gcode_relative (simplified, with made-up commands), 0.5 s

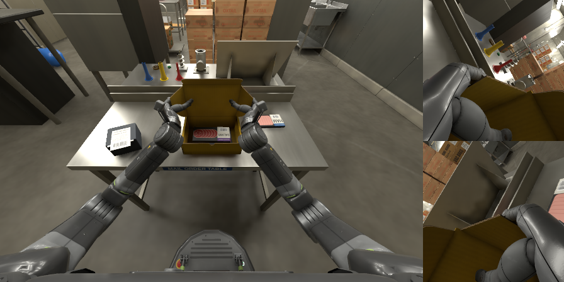R 609 -116 186, 85 53 -1, 53 -84 -14, 60, tips 15 10 124, 21 84 125, 4 85 125, -12 85 122, -28 90 108. L 609 117 188, 84 -54 -1, -54 -83 14, 60, tips 15 -9 124, 21 -85 125, 4 -84 125, -13 -85 122, -27 -88 109. Base. Head 0 47. Camera 95 0 527, 65 0 -76, 0 -100 0

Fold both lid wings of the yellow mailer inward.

T1 G91 G1 X11.2 Y-22.3 Z19.2 A1.4 B8.2 C9.5 S60.4
T1 M100 (little) 1.3 -3.1 1.7
T2 G91 G1 X10.7 Y22.9 Z17.7 A-1.4 B7.9 C-9.4 S60.1
T2 M100 (little) -0.6 -2.1 -1.8
